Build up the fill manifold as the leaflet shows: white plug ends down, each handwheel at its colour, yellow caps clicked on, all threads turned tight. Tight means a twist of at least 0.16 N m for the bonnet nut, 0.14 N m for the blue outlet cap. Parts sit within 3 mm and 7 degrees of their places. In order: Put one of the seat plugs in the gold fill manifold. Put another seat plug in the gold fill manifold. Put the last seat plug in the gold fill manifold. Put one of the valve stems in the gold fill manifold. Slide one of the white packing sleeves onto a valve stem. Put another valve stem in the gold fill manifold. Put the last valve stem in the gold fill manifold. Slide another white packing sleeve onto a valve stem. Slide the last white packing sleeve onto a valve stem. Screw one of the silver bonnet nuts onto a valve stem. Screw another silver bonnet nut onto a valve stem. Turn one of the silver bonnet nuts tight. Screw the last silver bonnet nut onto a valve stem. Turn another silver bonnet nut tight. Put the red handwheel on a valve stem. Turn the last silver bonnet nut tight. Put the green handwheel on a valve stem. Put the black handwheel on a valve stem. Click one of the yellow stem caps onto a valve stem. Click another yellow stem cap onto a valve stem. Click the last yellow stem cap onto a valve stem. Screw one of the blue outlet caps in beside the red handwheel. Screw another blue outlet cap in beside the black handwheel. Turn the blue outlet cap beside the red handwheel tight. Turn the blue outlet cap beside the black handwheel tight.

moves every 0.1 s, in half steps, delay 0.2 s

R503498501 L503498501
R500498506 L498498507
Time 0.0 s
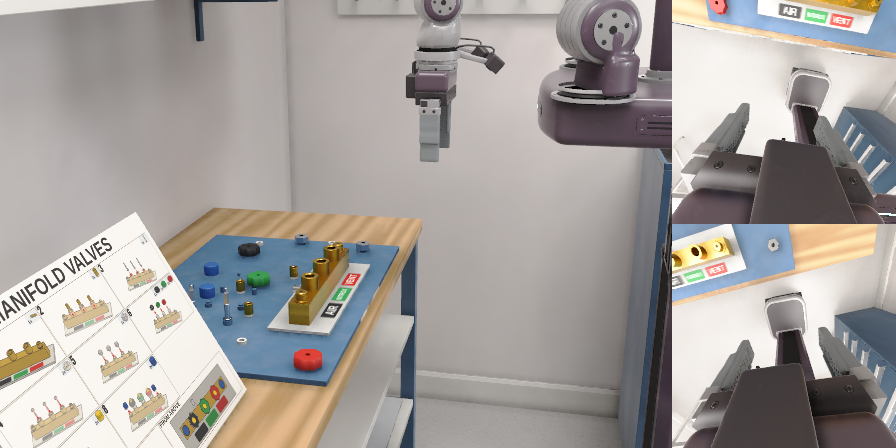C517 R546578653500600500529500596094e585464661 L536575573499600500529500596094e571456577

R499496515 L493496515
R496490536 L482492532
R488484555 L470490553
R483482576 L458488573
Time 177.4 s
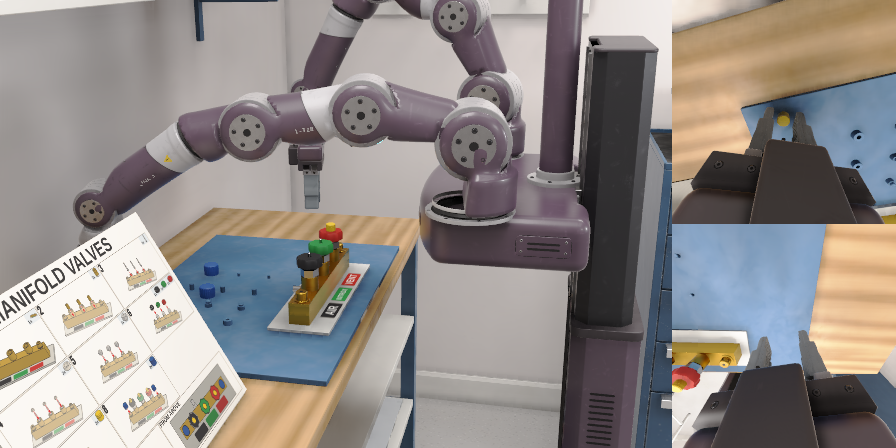C517 R485621668500600500504500600042e523508651 L400645560488599508561501579029e469557547

L504498499502500499471
hold
L502498499
hold
hold
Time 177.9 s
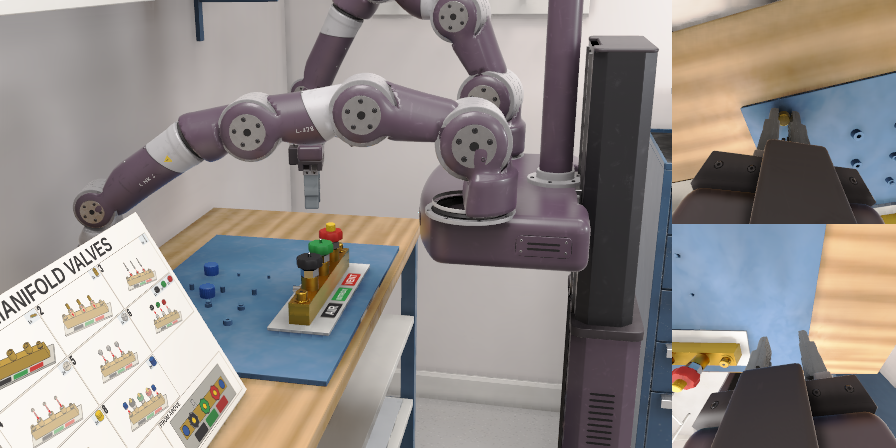C517 R485621668500600500504500600042e523508651 L401645560489599509561500579016e469557547

hold
L507492502
L516482505
L534468514
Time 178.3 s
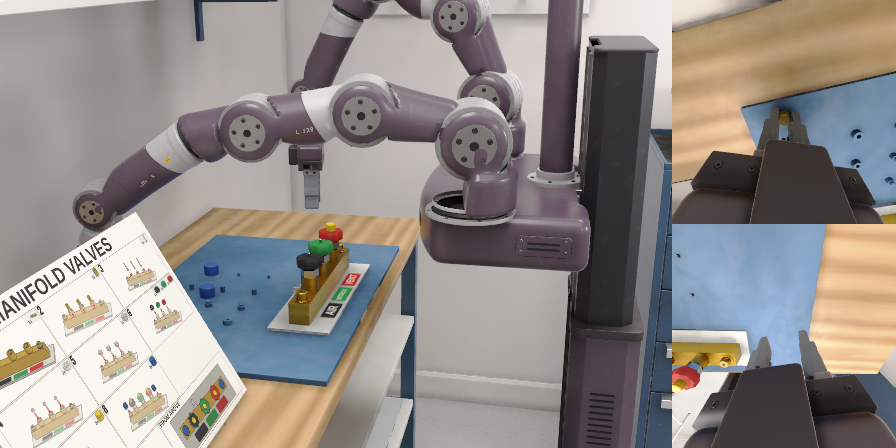C517 R485621668500600500504500600042e523508651 L401645560489599509561500579016e469557547

L556454524
L582436535
L601424546
L610418549499500498500
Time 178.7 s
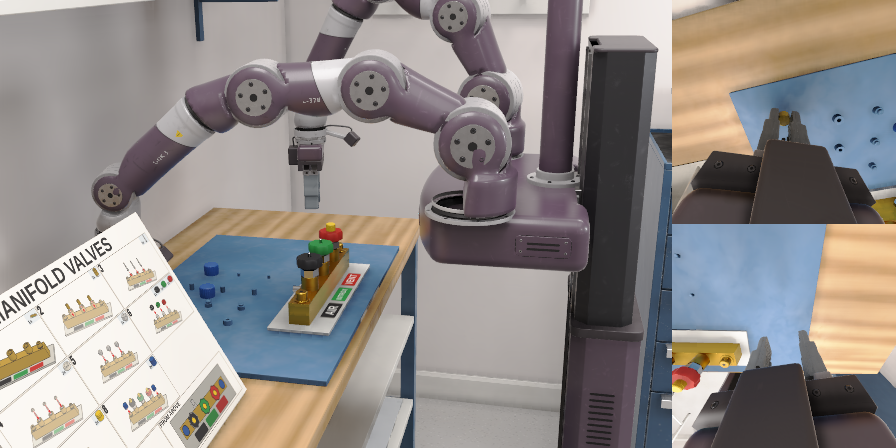C517 R484621668500600500504500600042e523508651 L409638564488599509561500579016e472545549

L614420550
L617428551
L615438552
L614452550
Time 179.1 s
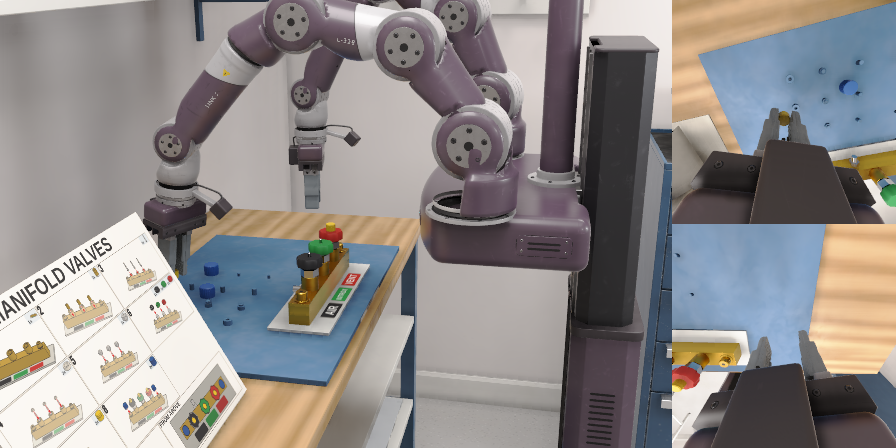C517 R485621668500600500504500600042e522508651 L432622575487599509561501579016e487520554

L612468550
L614482550
L614492550
L614498550
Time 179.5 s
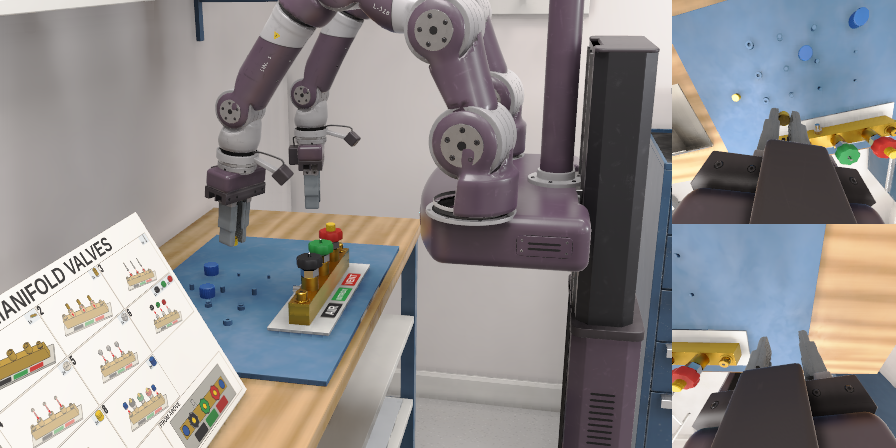C517 R485621668500600500504500600042e522508651 L455613586487599509561501579016e504506559

L610498549
L601498546
L585498538
L561500527
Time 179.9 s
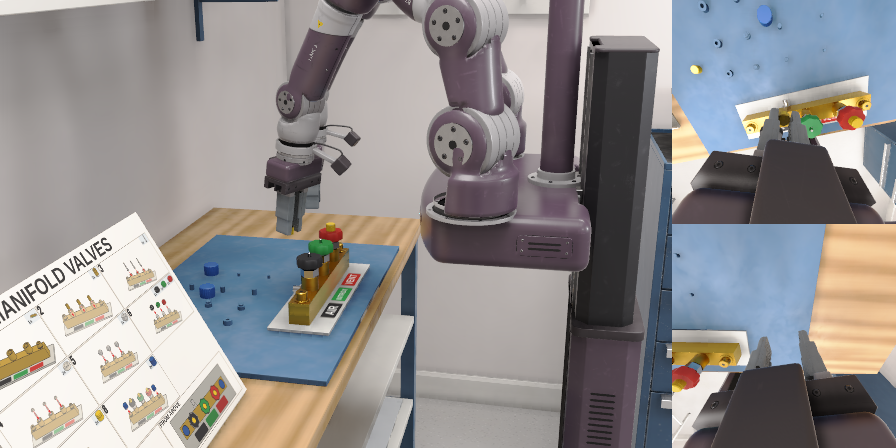C517 R485621668500600500504500600042e522508651 L476613596487599509561501579016e517501563

L536500516
L517498507
hold
hold
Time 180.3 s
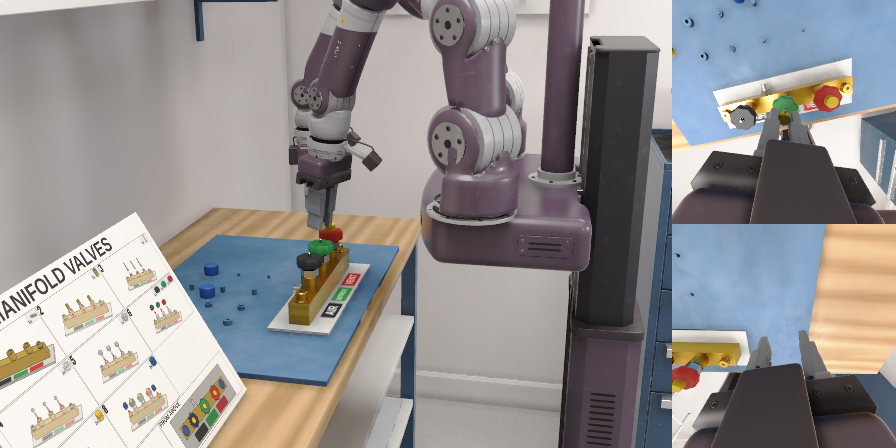C517 R485621668500600500504500600042e522508651 L490613603488599509561500579016e523500566

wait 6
L501500497
hold
hold
hold
L500502500
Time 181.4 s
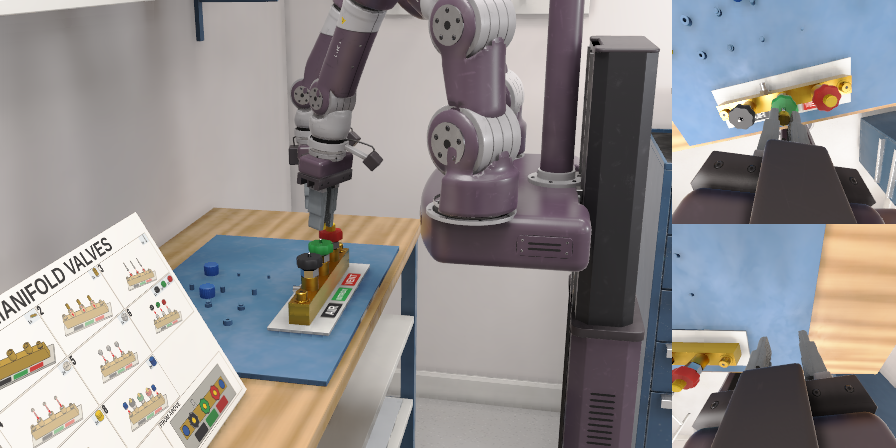C517 R485621668500600500504500600042e522508651 L490613603489599509561500579016e523500566

L500508500
L499518498
L501524497
L501528497
L502526499
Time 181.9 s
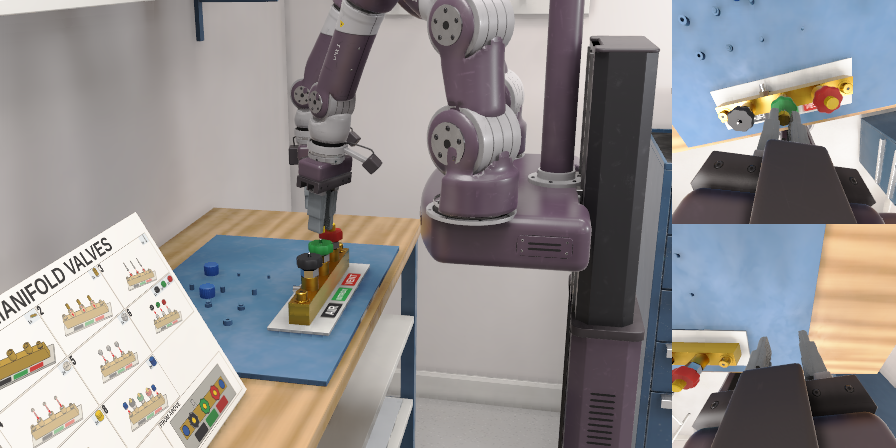C517 R485621668500600500504500600042e522508651 L490615603489599509561500579016e522501567

L504520499
L503514497
L501514497
hold
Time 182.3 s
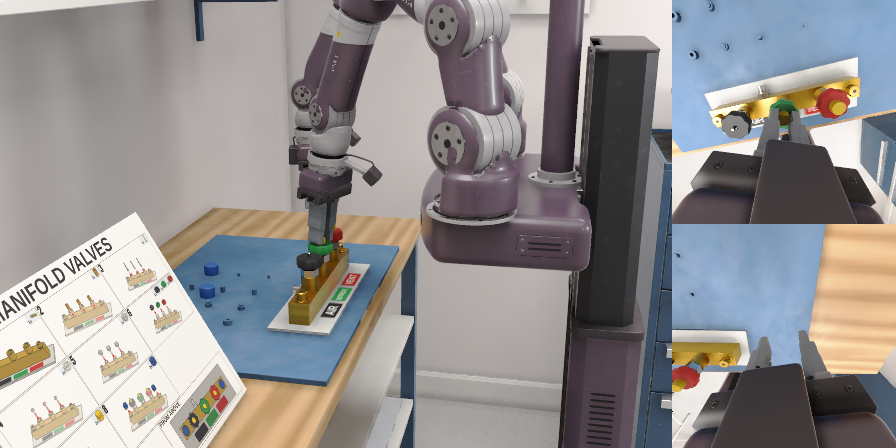C517 R485621668500600500504500600042e522508651 L490619603488599509561500579016e520504569

L501508497
L501502497
L501496497
L501490497
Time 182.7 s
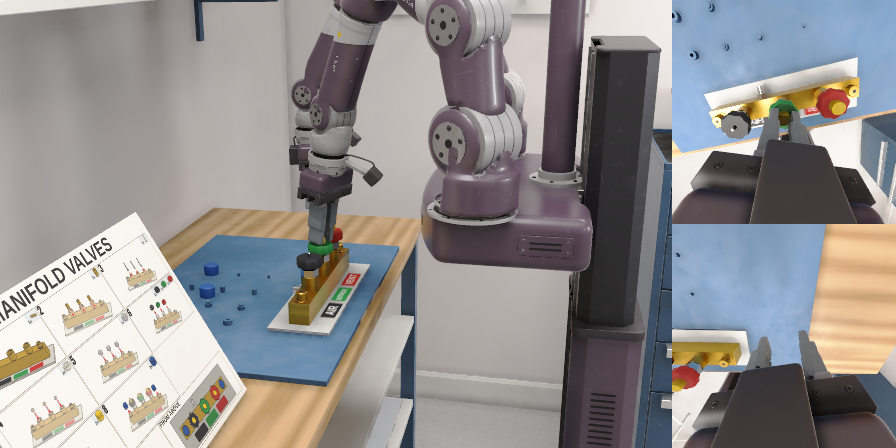C517 R485621668500600500504500600042e522508651 L490619603488599509561500579016e520504569

hold
hold
hold
L501492497
